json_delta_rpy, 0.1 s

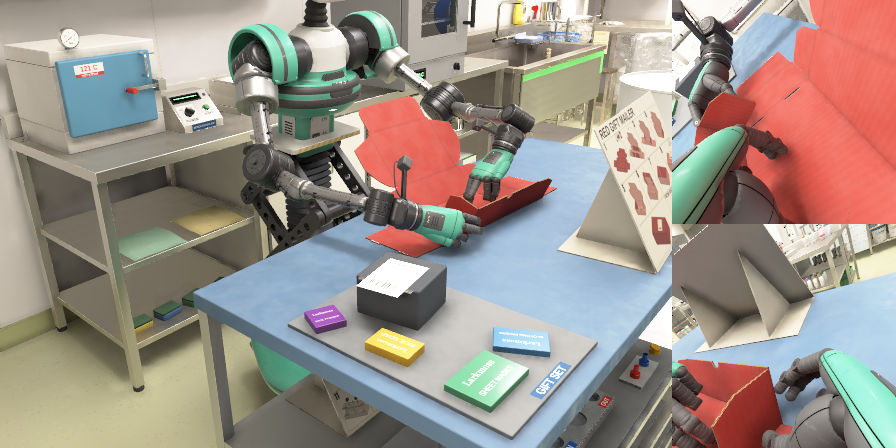R 611 -153 885, -11 88 -47, 99 13 0, 39, tips 15 20 124, 24 74 126, 6 74 125, -10 40 66, -22 39 59. L 562 11 867, 1 0 -100, 10 100 0, 84, tips 15 0 126, 23 -98 126, 6 -101 125, -10 -41 62, -21 -40 56. Base. Camera 1266 -1239 1424, -64 66 -39, 73 68 -3

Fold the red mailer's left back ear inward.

{"right": {"position": {"x": -15.0, "y": -19.7, "z": 1.8}, "rotation": {"roll": 0.0, "pitch": 0.0, "yaw": -2.5}, "grip": 0.56}, "left": {"grip": 0.92}}
